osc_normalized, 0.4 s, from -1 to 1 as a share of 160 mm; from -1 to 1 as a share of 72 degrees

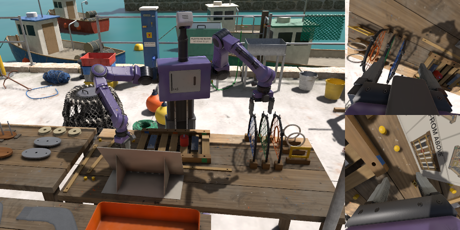R 382 -404 90, 1 1 -100, 86 -52 0, 72. L 490 350 348, 0 0 -100, 0 -100 0, 94. Base. Camera 1752 -261 1033, -88 10 -46, 12 99 -2

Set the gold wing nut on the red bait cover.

[-0.008, -0.322, -0.127, -0.003, -0.001, 0.112, -0.52, 0.000, -0.002, 0.001, 0.000, 0.000, 0.000, -1.00, 0.000, 0.000, 0.000]
